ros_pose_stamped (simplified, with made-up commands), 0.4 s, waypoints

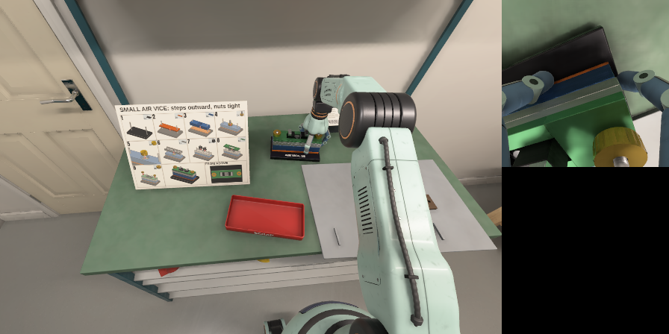R 655 -95 39, -1 0 -100, -88 -47 0, 70, tips 0 -43 147, 37 21 146, -38 22 147. Base. Head -5 52. Camera 44 203 700, 61 -5 -79, -9 -100 0
pose: {position: {x: 0.6550, y: -0.0946, z: 0.0392}, orientation: {x: -0.857, y: 0.515, z: 0.004, w: 0.000}}
gripper: {position: 0.0705}
thumb: {thumb_x: 0.0000, thumb_y: -0.0433, thumb_z: 0.1465}
index: {index_x: 0.0373, index_y: 0.0215, index_z: 0.1465}
middle: {middle_x: -0.0376, middle_y: 0.0216, middle_z: 0.1465}
base: {forward: 0.0000, left: 0.0000, turn_left: 0.000}
head: {pan: -0.089, tilt: 0.908}

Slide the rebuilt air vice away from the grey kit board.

pose: {position: {x: 0.6581, y: -0.0763, z: 0.0385}, orientation: {x: -0.857, y: 0.515, z: 0.004, w: 0.000}}
gripper: {position: 0.0720}
thumb: {thumb_x: 0.0000, thumb_y: -0.0439, thumb_z: 0.1465}
index: {index_x: 0.0382, index_y: 0.0222, index_z: 0.1464}
middle: {middle_x: -0.0389, middle_y: 0.0224, middle_z: 0.1466}
base: {forward: 0.0001, left: -0.0003, turn_left: -0.001}
